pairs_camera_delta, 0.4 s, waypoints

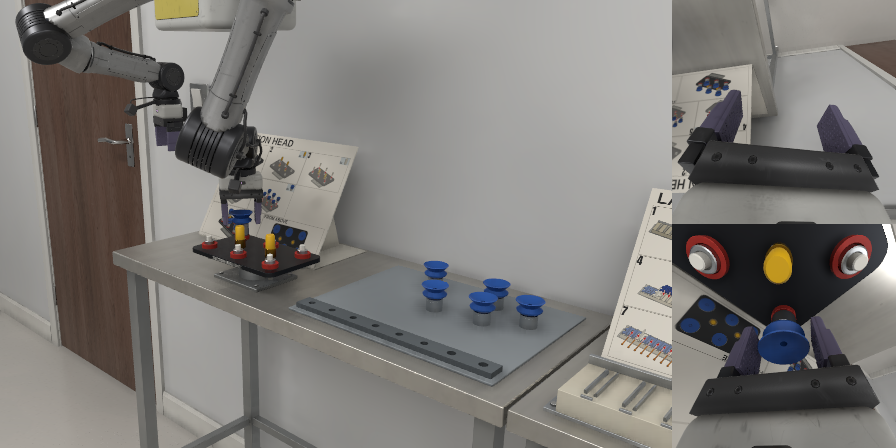R -216 -14 1518, -1 96 26, -98 4 -20, 61. L -439 -212 1751, -1 97 26, -50 -23 83, 94. Base. Camera 489, 1 -97 -26

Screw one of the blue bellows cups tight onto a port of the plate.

R: position x=+0 y=+0 z=-1 rotation rx=+0.1 ry=-18.2 rz=-4.9 | L: position x=+0 y=+0 z=+0 | base forward=+0 left=+0 turn_left=+0.0
